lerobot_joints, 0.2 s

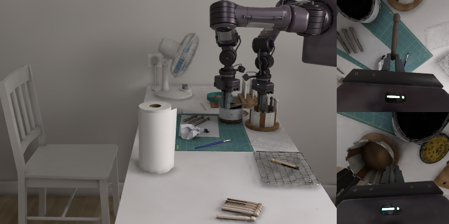R joints 89 16 -119 109 -62 -11 120, 349 -40 75, 0 0 -100, 86 -51 0, 12. L joints 96 46 -118 115 -67 -6 48, 402 193 127, 0 0 -100, -95 31 0, 11. Torso joints 759. Base. Camera -503 1811 687, 57 -76 -31, -80 -60 0
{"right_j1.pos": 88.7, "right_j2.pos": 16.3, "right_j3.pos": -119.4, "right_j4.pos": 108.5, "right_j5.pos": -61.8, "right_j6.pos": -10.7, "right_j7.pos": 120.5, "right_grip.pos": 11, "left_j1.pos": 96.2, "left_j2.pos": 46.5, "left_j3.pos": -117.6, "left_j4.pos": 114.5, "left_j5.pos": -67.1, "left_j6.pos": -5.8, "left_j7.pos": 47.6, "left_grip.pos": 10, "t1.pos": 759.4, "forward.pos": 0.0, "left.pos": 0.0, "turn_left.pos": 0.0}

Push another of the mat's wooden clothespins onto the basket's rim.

{"right_j1.pos": 86.3, "right_j2.pos": 15.4, "right_j3.pos": -121.2, "right_j4.pos": 105.9, "right_j5.pos": -59.7, "right_j6.pos": -12.0, "right_j7.pos": 118.8, "right_grip.pos": 0, "left_j1.pos": 96.1, "left_j2.pos": 46.4, "left_j3.pos": -117.6, "left_j4.pos": 114.4, "left_j5.pos": -67.0, "left_j6.pos": -5.7, "left_j7.pos": 47.5, "left_grip.pos": 0, "t1.pos": 759.3, "forward.pos": 0.2, "left.pos": 0.1, "turn_left.pos": 0.0}
